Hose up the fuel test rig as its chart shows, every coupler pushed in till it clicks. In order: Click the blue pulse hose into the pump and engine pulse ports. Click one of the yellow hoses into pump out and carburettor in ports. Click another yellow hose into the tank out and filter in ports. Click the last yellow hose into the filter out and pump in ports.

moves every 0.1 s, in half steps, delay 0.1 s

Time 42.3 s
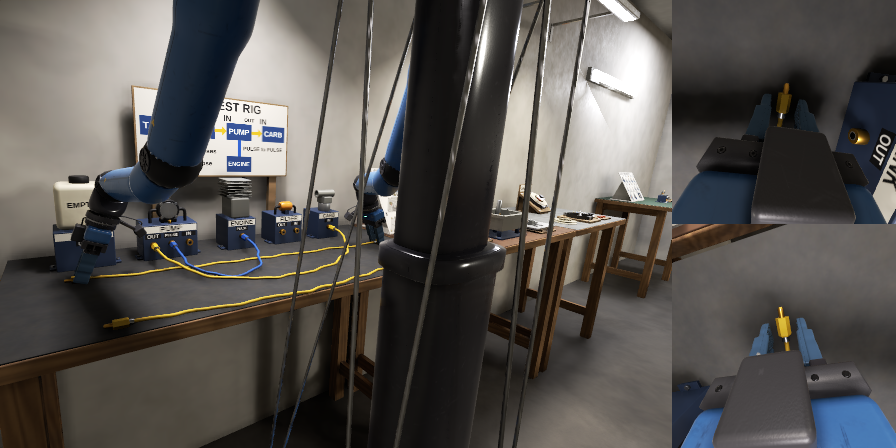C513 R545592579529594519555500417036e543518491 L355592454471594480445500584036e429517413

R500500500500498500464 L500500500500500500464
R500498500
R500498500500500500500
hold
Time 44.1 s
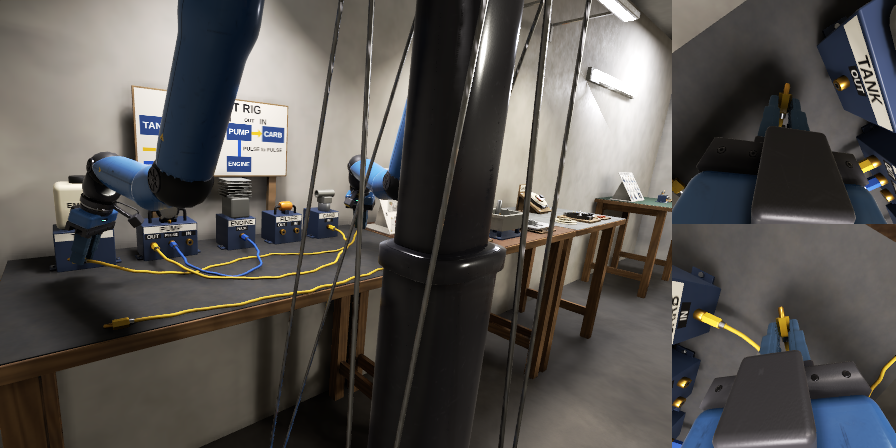C513 R525576570509594534597499476017e544526475 L355580456465593504512500599017e438524403

R395504449499436502500 L508482505500560500500
R396504448499436502500 L511488505500562500500
R396504448499438502500 L513494501500562500500
R396504450499438502500 L512498503500558500500
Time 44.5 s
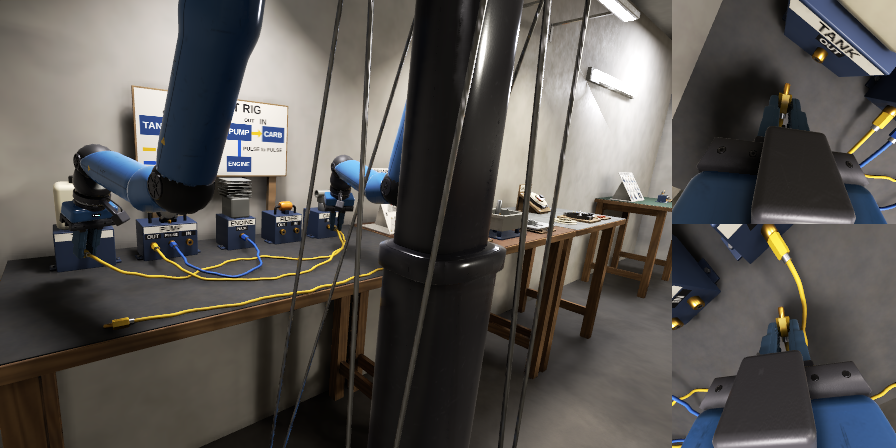C513 R502577558492594534597499524017e542528467 L357577457470593519555500583017e440525399

R409506463499444502500 L510506506500548500500
R426510481500454500500 L506512513500536500500
R442516505500474500500 L494520525498520499500
R454520520499492502500 L483524534
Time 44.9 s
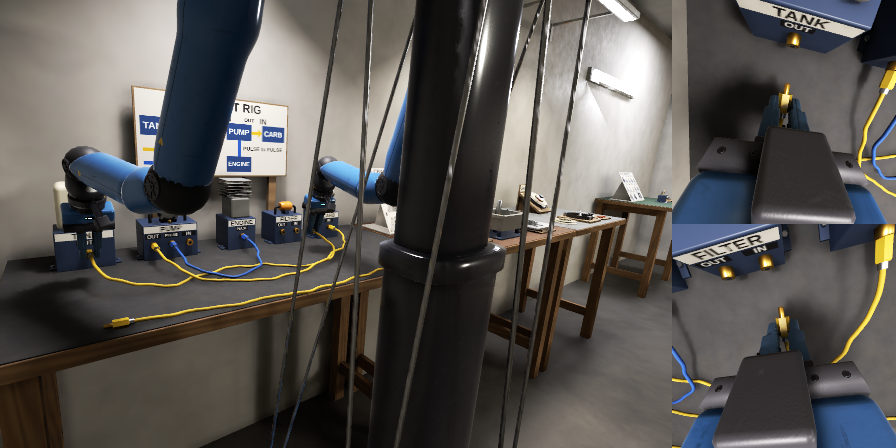C513 R483579552480594528581499559017e538528467 L359578459478593528579500561017e439525398

R468518524 L482520531500500500500
R480512520 L486512522
R492504509 L494504510
hold
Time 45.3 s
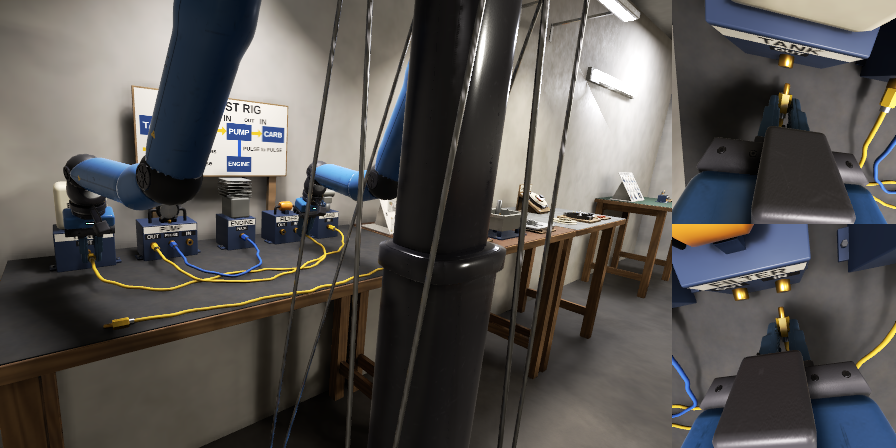C513 R476583556479594528580500560017e533525473 L355583465479594528580500560017e433522402

hold
R502498501
hold
hold
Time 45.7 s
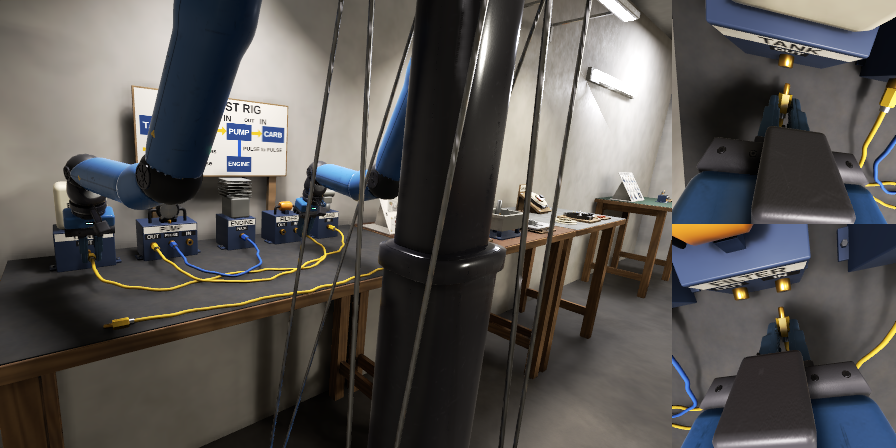C513 R477582556479594528580500560017e533525473 L355582465478594528580500560017e433522403

hold
hold
hold
R501498498
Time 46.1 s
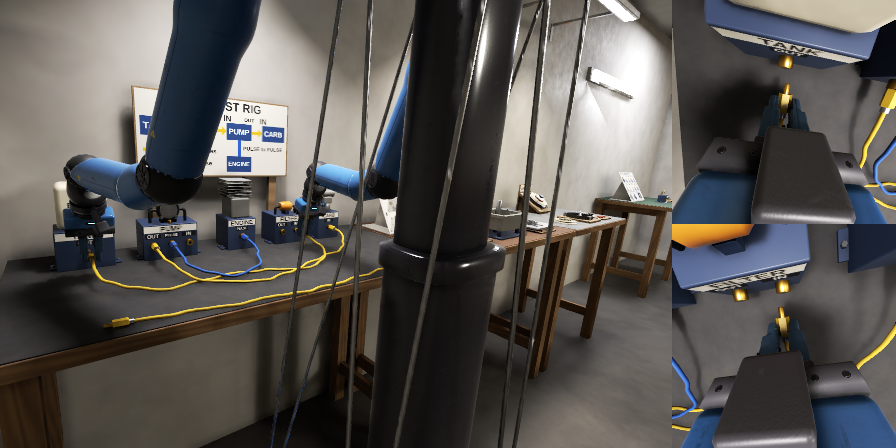C513 R477583556479594528580500560017e533525473 L355583465478594528580500560017e433522403

hold
R501500506 L494500501
R502500515 L485500505
R500500522 L480500509
